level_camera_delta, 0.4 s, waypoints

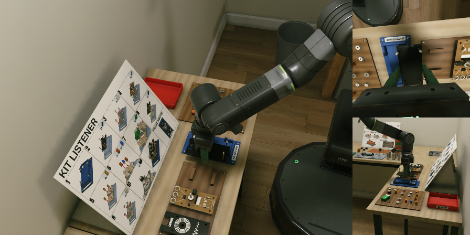R 26 948 632, 0 100 0, -31 0 -95, 57. Camera 995, -6 78 63, 100 8 0

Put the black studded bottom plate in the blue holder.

R512499538500500500490
